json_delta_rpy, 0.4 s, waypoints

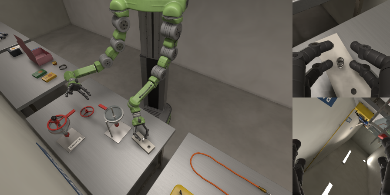R 617 -291 307, 58 82 0, -62 44 -65, 126, tips 19 -74 147, 18 74 147, -18 74 147, -18 -74 147. L 641 201 86, 60 51 -61, 64 -77 0, 28, tips 19 22 146, 18 -22 146, -18 -22 146, -18 23 146. Base. Camera 1113 478 1073, -62 -30 -73, -40 92 -4

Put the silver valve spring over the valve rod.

{"right": {"position": {"x": -0.4, "y": 0.1, "z": 0.8}, "rotation": {"roll": -0.1, "pitch": 0.0, "yaw": 0.4}, "thumb": {"thumb_x": -0.1, "thumb_y": 0.1, "thumb_z": 0.0}, "ring": {"ring_x": 0.0, "ring_y": 0.9, "ring_z": 0.0}}, "left": {"position": {"x": 5.1, "y": 5.4, "z": -9.8}, "rotation": {"roll": 0.3, "pitch": -0.3, "yaw": -0.1}, "grip": 0.20, "thumb": {"thumb_x": 0.0, "thumb_y": -1.3, "thumb_z": 0.7}, "index": {"index_x": 0.0, "index_y": 0.6, "index_z": 0.5}, "middle": {"middle_x": 0.0, "middle_y": 1.0, "middle_z": 0.4}, "ring": {"ring_x": 0.0, "ring_y": -1.8, "ring_z": 0.7}}, "base": {"forward": -0.1, "left": -0.1, "turn_left": 0.0}}
